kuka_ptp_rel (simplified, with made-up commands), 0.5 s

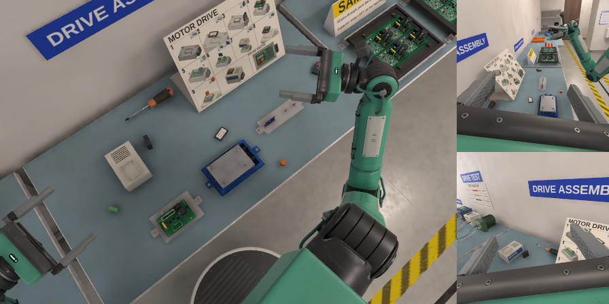R joints -4 32 60 128 -78 79 -30, 408 -473 415, 84 54 -7, 54 -84 4, 110. L joints 35 20 -7 117 -77 79 -45, 503 84 434, -2 -100 -7, -97 3 -24, 110. Torso joints 734. Base. Camera 214 -54 1064, 23 -25 -94, -73 -68 1

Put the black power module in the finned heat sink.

R: PTP_REL {A1 -0.03, A2 -0.05, A3 0.18, A4 -0.31, A5 0.20, A6 0.14, A7 -0.27}
L: PTP_REL {A1 0.12, A2 -0.11, A3 -0.26, A4 0.11, A5 -0.28, A6 -0.11, A7 0.19}
SET_base({forward 4.6, left -60.4, turn_left -2.10})
